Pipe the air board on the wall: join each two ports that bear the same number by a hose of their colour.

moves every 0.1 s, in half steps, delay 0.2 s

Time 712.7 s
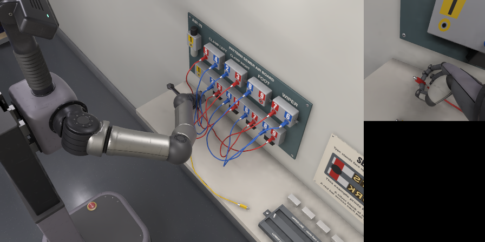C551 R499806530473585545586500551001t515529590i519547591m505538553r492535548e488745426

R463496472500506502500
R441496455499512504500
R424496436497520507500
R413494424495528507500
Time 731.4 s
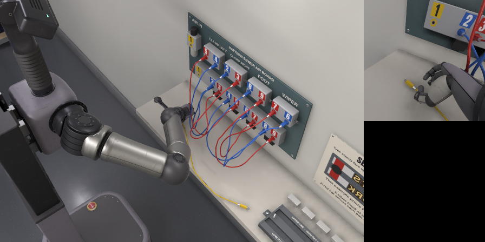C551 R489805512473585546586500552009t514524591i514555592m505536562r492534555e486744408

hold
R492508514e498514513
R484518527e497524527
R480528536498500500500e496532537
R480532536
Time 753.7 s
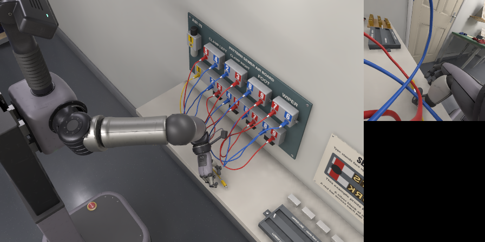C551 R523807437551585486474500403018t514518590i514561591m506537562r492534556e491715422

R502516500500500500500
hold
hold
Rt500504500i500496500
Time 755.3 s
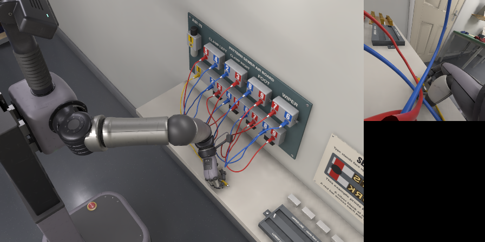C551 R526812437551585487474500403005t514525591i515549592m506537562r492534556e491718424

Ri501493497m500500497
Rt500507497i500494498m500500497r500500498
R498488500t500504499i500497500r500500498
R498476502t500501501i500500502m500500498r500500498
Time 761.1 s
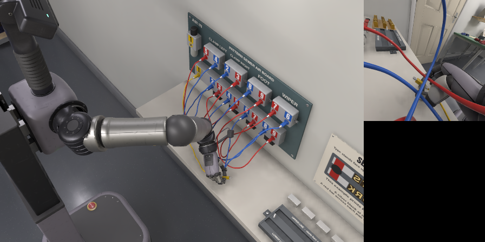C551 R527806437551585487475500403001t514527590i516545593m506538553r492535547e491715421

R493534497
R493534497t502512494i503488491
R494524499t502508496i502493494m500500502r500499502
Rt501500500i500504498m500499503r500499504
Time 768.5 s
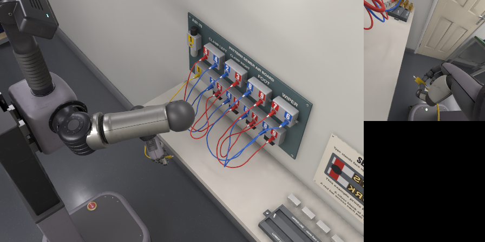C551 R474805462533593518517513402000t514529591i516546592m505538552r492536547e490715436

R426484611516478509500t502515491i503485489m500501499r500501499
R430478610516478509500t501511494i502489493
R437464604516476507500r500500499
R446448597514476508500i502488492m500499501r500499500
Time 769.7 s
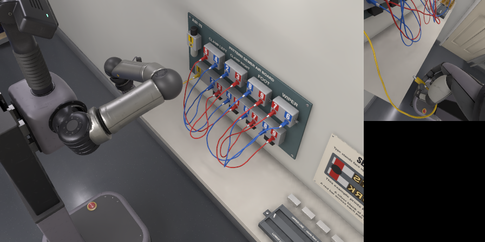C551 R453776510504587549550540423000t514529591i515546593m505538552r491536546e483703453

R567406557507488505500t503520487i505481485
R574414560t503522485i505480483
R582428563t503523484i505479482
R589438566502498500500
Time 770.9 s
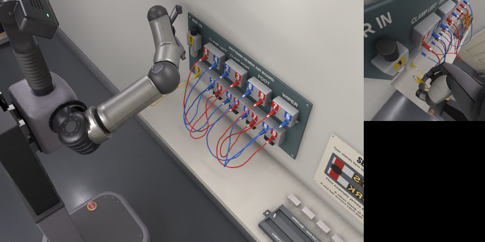C551 R488747536495584554556547432000t514529591i516546593m505538552r491536546e480698454

Rt502515491i503485489m500501499r500501499
Rt502511494i502489493r500501500
hold
Rr500500501
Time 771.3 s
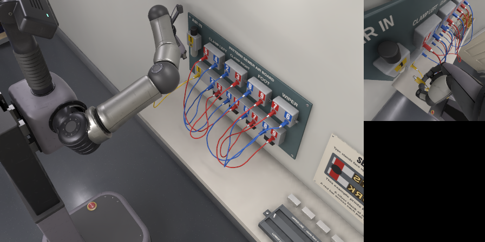C551 R488747536495584554556547432000t514529591i516546593m505538552r491537546e480698454

hold
hold
hold
hold
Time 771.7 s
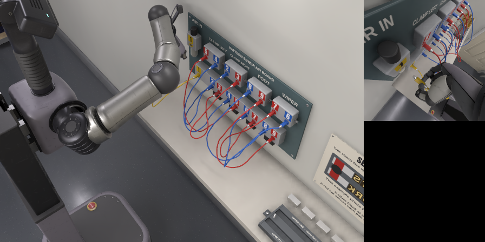C551 R488747536495584554556547432001t515529591i516546593m505539552r491537547e480698454

hold
Rm500499501
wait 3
R507500507
R517500513500502498500
R528500521
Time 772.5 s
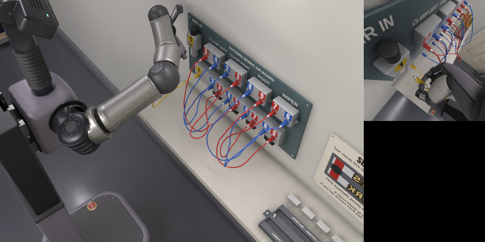C551 R488747536495584554556547432000t515529591i516546593m505538552r491537547e480698454

R531500527499500496500
R527498524493500493500
R518498519485500486500
R508496513476500480500
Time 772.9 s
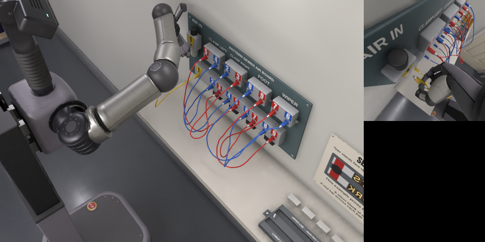C551 R492747539496584554556547431000t515529591i516546593m505538552r491537547e479699457

R504496510471500473500
R504496510466502469500t502514492i502486490
R504496510466502469500t503516491i503484489
R502496510473502474500t504518489i504482486
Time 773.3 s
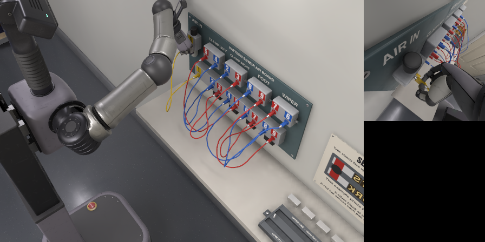C551 R495747541504590544560533427000t514529591i516547593m505538552r491537547e474699465

R501496508480500479500t504520487i504481484
R503498506488500488500t505521485i505479482
Rt505522485i506478481
hold
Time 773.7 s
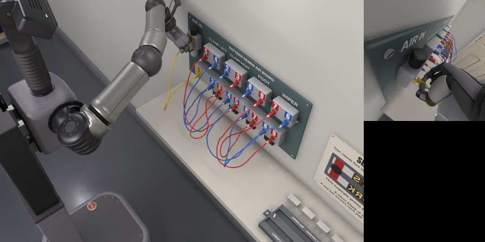C551 R495747542519594528562511422000t514530590i515547593m505538552r491537547e467699473

R503500506500500498500
hold
hold
hold
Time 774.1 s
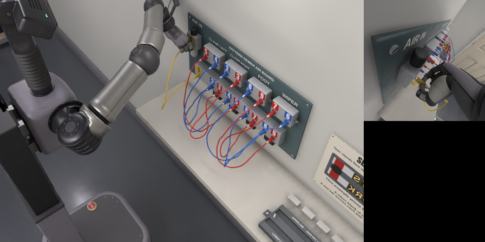C551 R495747541521595525562507422000t514530590i515547593m505538552r491537547e466699475

hold
R503498506502500500500
R505498507509500503500t506526479i507475474
R508498511517500505500t507527478i508474473
R510496512528500511500t507528477i508474472
R510496512535500516500i508473472
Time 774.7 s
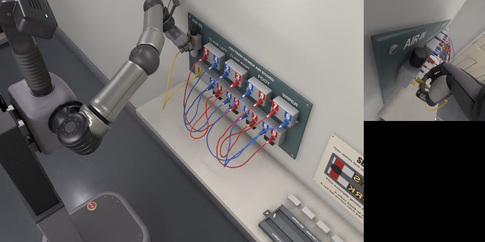C551 R495747542521594526562507422000t514530590i515547593m505538552r491537547e466699474

R512494512538500522500t506526478i508472471
R512494512537500524500
R510494510532500523500
R506494509527500517500t507524480
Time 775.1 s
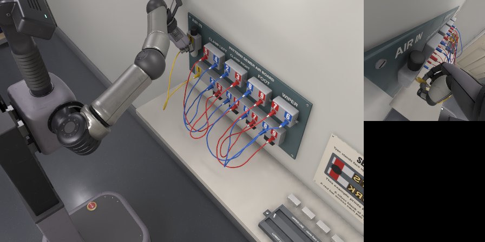C551 R496746543512589544560529426000t513533590i515550593m505538552r491537547e473698466

R506492511513500506500
R507492515499502494500
R505494517485502482500
R505494519475500474500t507524478i508470472
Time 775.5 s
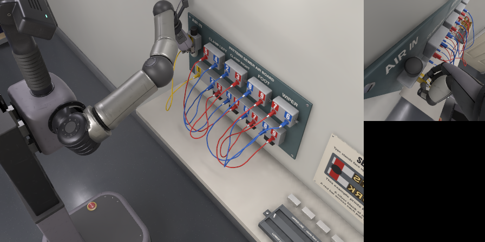C551 R496746543504583555557543430000t513533590i515550593m505538552r491537547e476699462

R505496519470500471500
R505496519468500469500
R507496519473500472500
R507496517476498478500
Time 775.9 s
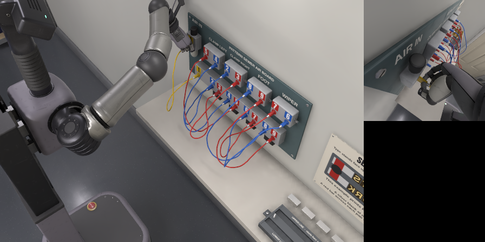C551 R496746544514589544560528425000t512535589i514552594m505538552r491537547e471698469

R507496515485498484500t507521481i509468471
hold
hold
hold
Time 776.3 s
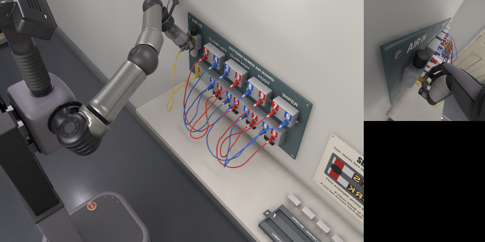C551 R496746544526592530562508422000t512536588i514554594m505538552r491537547e465700476

R505496507
R500498502t506517487i507472480
Rt502506496i502489495
R498498500t500499500i500501500
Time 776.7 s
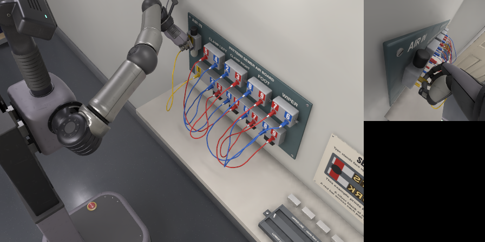C551 R496746544528591530562507422000t512536588i514553594m505538552r491537547e464700476

Rt500498500i500503500
Rt500500499i500501500
R494494499t500499500i500501500
R486486490t500494500i500504499
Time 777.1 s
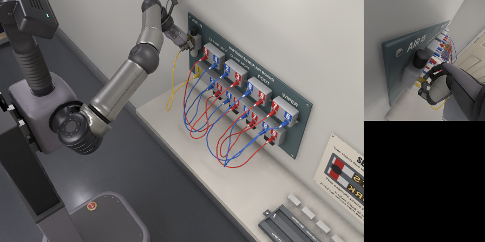C551 R496746544528591530562507422000t512534588i514555594m505538552r491537547e465699475

R467470475t500483501i499512497m500499504r500499504
R448458456t500477503i498520500m500498506r500497505
R426454440501500496500t500479505i498514502m500499506r500499504e502428451
R410458427501500492500t500486503i499506501m500500505r500499504e480406447
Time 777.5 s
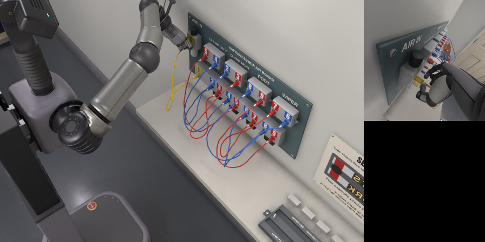C551 R493743542528591530563507422013t512525589i514563593m505537554r491536549e466697474

R401464420500502490500i500499500m500501504r500499504e465402449
R394470417500502488500t501497501e453406453
R396472417500504488500m500500502e448418456
R400474418500504488500m500500501e448430460
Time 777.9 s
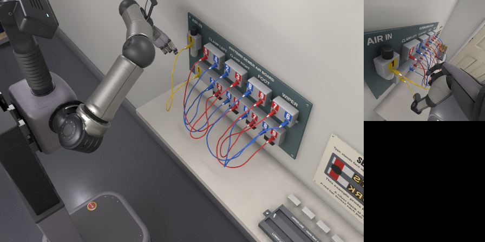C551 R479736530532590531563504422035t512507593i512573594m505536561r491534554e464683465

R417480433500502490500e452444468
R438484450e455456475
R465492472e467472486
hold
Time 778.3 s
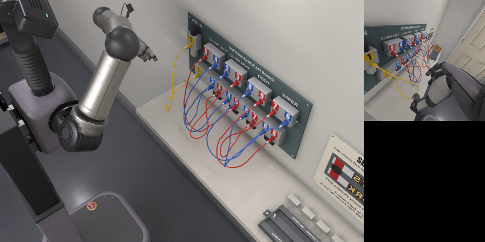C551 R463732518539587531562500422035t513507594i512572594m505536562r491534555e456670458

hold
hold
hold
hold
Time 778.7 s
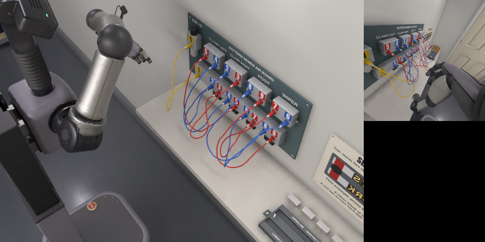C551 R460732515539587531562500422035t513507594i512572594m505537562r491534555e451667456

R498498500
hold
hold
hold
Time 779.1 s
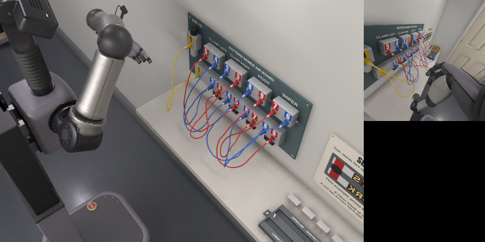C551 R460732515539587531562500422035t513507594i512572594m505537562r491534555e451667456

hold
hold
hold
hold
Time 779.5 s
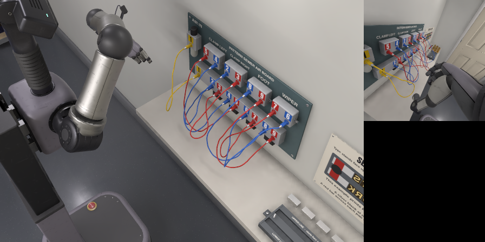C551 R460732515539587531562500422035t513507594i512572594m505537562r491534555e451667456

done
